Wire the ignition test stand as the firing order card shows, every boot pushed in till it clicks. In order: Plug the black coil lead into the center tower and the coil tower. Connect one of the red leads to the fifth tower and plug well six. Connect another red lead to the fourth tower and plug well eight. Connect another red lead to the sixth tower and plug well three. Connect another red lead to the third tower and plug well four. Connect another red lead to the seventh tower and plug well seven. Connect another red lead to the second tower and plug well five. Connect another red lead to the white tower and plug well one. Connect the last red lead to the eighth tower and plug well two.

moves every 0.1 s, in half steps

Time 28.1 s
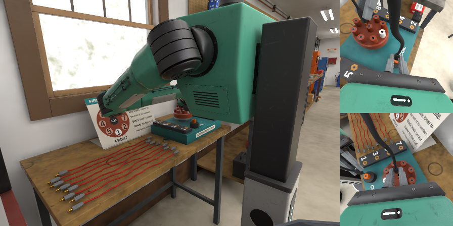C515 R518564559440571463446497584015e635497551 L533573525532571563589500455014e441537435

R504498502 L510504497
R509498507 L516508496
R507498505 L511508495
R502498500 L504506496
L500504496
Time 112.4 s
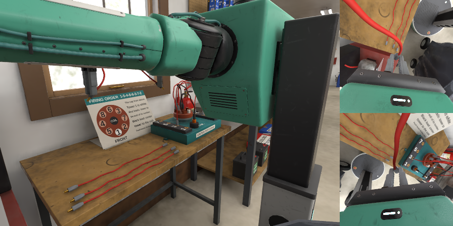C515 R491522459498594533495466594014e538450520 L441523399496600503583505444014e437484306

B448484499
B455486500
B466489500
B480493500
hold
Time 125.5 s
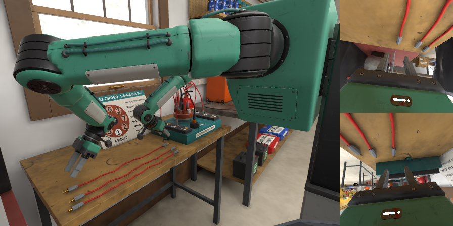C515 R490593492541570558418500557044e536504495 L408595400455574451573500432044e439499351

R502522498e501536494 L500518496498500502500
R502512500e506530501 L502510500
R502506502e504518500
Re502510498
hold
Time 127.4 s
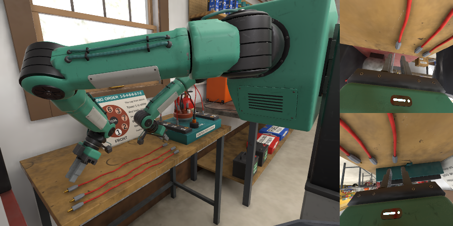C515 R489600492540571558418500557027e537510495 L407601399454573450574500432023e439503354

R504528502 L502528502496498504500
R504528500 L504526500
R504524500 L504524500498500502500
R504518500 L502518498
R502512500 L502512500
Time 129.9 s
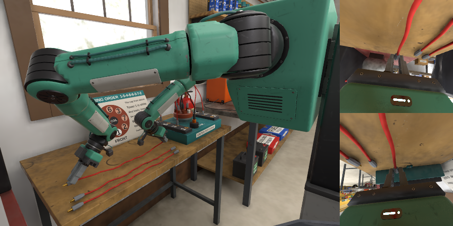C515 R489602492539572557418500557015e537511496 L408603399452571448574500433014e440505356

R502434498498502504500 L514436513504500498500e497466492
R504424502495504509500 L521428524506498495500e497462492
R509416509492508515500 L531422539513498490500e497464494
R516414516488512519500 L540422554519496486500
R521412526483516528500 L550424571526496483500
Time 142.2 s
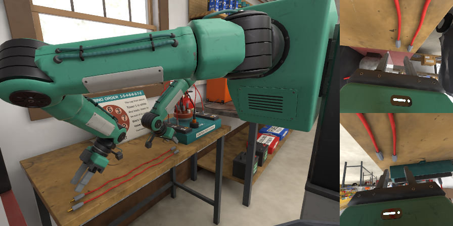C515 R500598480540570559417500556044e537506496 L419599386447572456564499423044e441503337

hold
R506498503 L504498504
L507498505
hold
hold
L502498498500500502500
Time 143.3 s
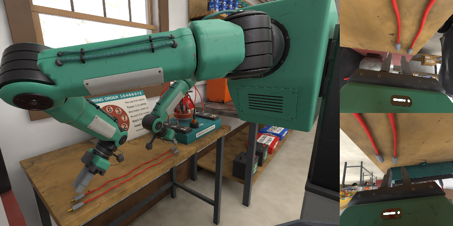C515 R501601480540570559417500556027e537508496 L419602387446571455564500423027e441505339

R502528502498500502500 L504528500498500502500
R502526500 L504524500
R504520500 L502518500
R504514500 L502514500
R502508500 L502508500
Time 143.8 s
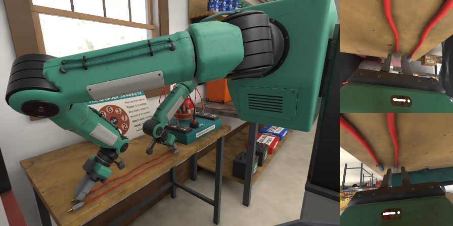C515 R501607480540571558417500556027e537513495 L419609387445570455564500423027e441509342

hold
hold
R504498500500500500473 L504496500500500500473
hold
hold
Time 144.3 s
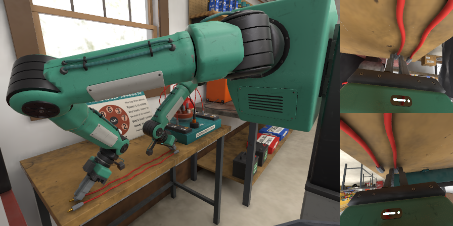C515 R501608480540571558417500556015e537513494 L419609387445570455564500423015e441509342

hold
R502496500
R502490500 L502492500
R502484500 L502484500
R502478502 L502476500
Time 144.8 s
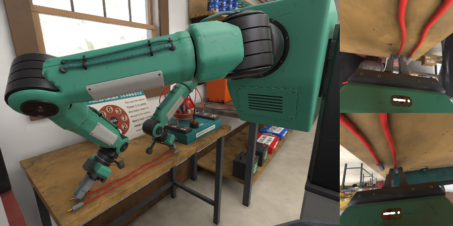C515 R501606480539571558417500556015e537512495 L419607387445571455564500423015e441508341

R504476502 L504474500
R504484502 L502482500
hold
L502498500
hold
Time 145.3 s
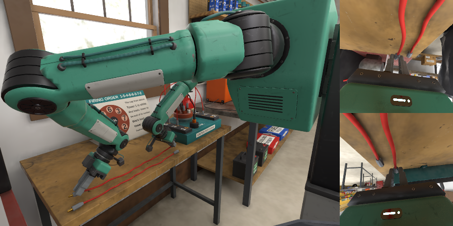C515 R501604480540571558417500556015e537510496 L419605387445571455564500423015e441507340

hold
hold
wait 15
R500474498e496480498 L504474502
R500450496 L507450505
R500432498498502504500 L514432513504500500500
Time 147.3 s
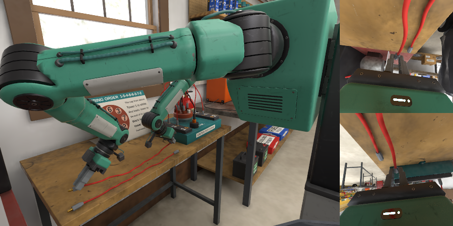C515 R500597479539571558417500556015e537506497 L420598388445571455564501423015e441504339

R504426504495504509500 L525428521506498495500e499468488
R508416513492508515500 L534422536511496491500e499464490
R513412525488512521500 L546422549517494486500e499468492
R520412532483516528500 L557428562524492479500e498468498
R527416539480518535500 L567436573529492474500
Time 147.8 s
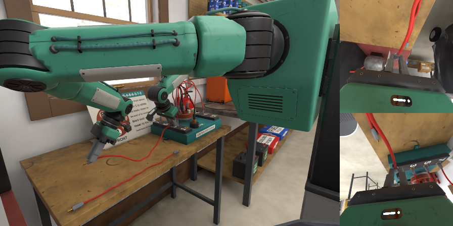C515 R502577484531582548423492563015e547489512 L429581398455582464567504426014e441496336

R527416545478520539500e601440593 L572438580533490472500
R527416545477522541500e611444586 L576440584533490472500
R527418545477522541500e620458579 L576442586535490472500
R528418549477520541500e631468572 L576442586535490472500
R528418551477520541500 L579440588535490472500
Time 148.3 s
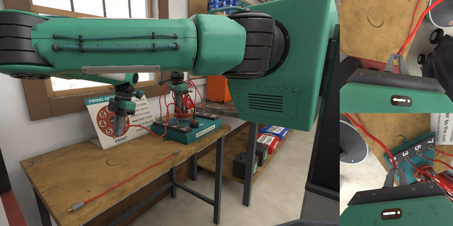C515 R510552497500597524444480581015e579475535 L451563423483598491576507435014e440491338

R530418553476522539500 L581438589535490472500
R532416555478522539500 L581438591535490470500
R533416557479520541500 L581440593535492470500
R535420560479520541500 L581442593535492472500e496500539
R538424564478520539500 L579442592533490474500e497500545
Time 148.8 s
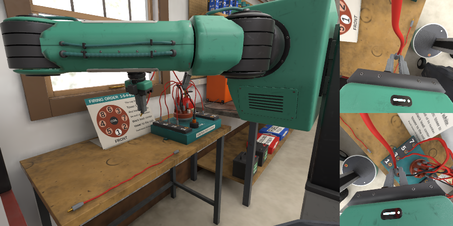C515 R519530513466594507469482593015e619475545 L472547447508597522583506444014e439491346

R540432570480518537500 L577442590531490474500e497504547
R545442577482516534500 L572446584529492474500e497512547
R552458583483516530500 L568446581530492476500e499512544
R554474586485514526500 L567448577528492479500e499510546
R554492588487512524500 L567454575526494479500e500510552
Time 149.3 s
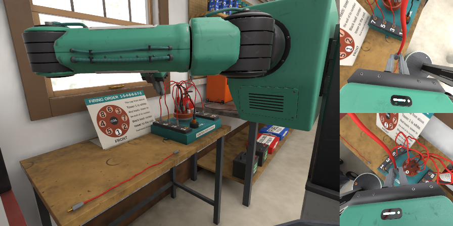C515 R532518536441580499487491599015e654483541 L491532470525585547587501451014e439492358

R552506585488510521500 L565462575526494481500
R540522572490510517500 L561484574522494483500
R526534555493508513500 L558506570519496486500
R512548537495504509500 L554536564513496488500
R500556520497502506500e502506500 L549562557509498493500e515542561
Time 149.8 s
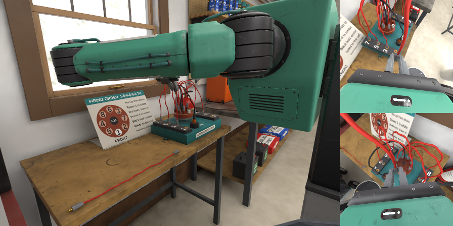C515 R540527552430572497494497600015e669490536 L507534489534573560589496455014e441499375

R491562507 L542586550506498497500
R486566498 L539604544
R481572494 L535612540
R479568494 L530608537
R479566494 L526602533
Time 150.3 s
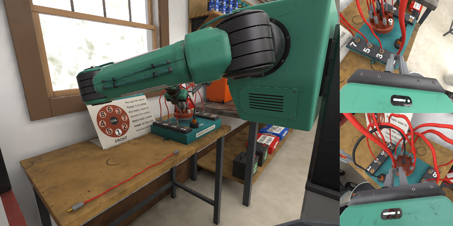C515 R535544553430571497494498600015e665493538 L516559500534571561589496455014e448515388

R479566494 L524594530e528550535
R477558493 L519578526
R479548492 L514562520
R483536496 L510544513
R487524495 L507526507
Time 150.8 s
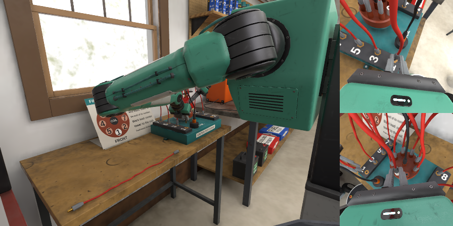C515 R529560553430571498494498600015e658497541 L521579508534571561589496455014e454526396

R491512495e485500506 L504514504
R498506496e487494506 L502506500
Re490496503 L500502498
hold
R500496496
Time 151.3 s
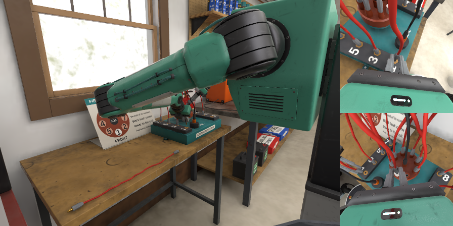C515 R529561553430571498494498600015e656496541 L521581509533571561589496455014e455527397

hold
hold
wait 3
R497496494 L499498494
R497496492
hold
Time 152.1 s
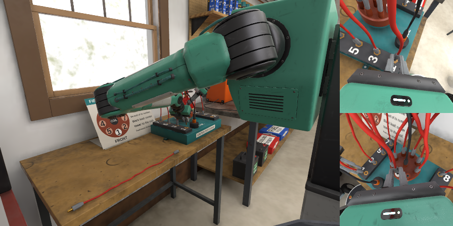C515 R528561552430571498494498600015e656496541 L521581508533571562589496455014e455527396

L500498496
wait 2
R500502498 L502502496
R500508498 L502506496
R500510498 L502508496
R500508498 L502506498
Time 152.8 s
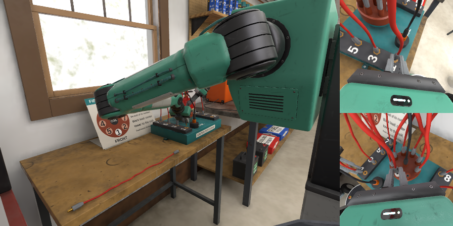C515 R528563552430571498494498600015e655497542 L521582508533571561589496456014e455528396

L500504498
R500500496
hold
L502498496
hold
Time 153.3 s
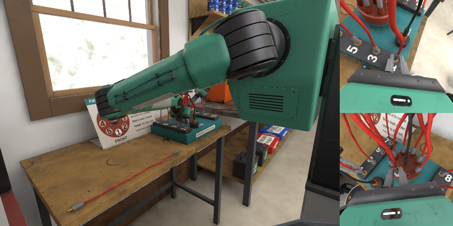C515 R528564552430571498494498600015e655497542 L521583508534571561589496455014e455529396

hold
R502502496 L500504498
R502508496 L502510498
R502512496 L502512496
R500512496 L500510496
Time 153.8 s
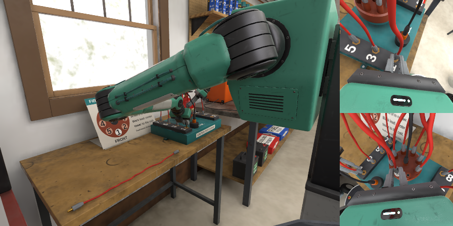C515 R528566552430571498494498600015e655498542 L522585508534571561589496455014e456530396

R500514496 L500514498
R502518496 L500520498
R502526496 L502528496
R500532496 L502532498
R500528496 L502528498
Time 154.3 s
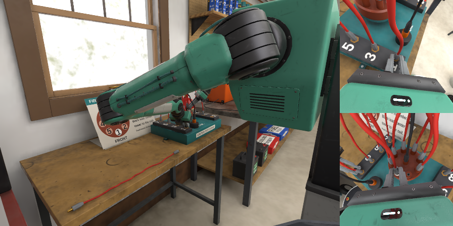C515 R528569552428570498495497600015e654499542 L521589508533570563590497456014e457533395

R500522498 L502518498
R500506498 L502506498
R500496498 L502496498
hold
R500498496 L502500498
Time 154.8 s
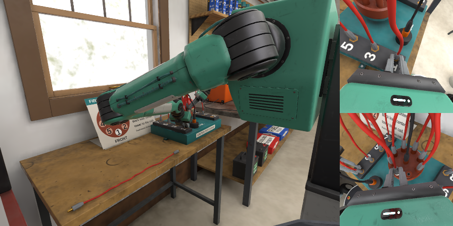C515 R528570552430571497494498600015e654499542 L521589508534571562589496455014e457532396

R500500496
hold
hold
R500500496500500500510 L502500496500500500510
R500500496500500500508 L502500496500500500509
